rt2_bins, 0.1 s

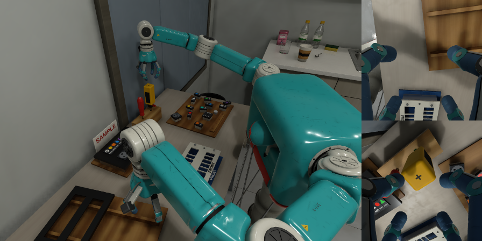R 568 -424 282, 1 0 -100, -96 28 -1, 55, tips 0 -34 124, 35 0 123, 0 34 123, -35 0 123. L 491 269 248, -1 -1 -100, 92 40 -1, 76, tips 0 45 123, 44 0 123, 0 -45 123, -44 0 123. Base. Camera 419 613 757, -1 -81 -59, -100 1 0

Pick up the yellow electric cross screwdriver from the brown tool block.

0 129 128 126 128 127 158 144 128 128 128 128 128 128 128 128 128 128 128 128 128 128 128 128 128 130 100 128 128 128 128 128 128 128 128 128 128 128 128 128 128 128
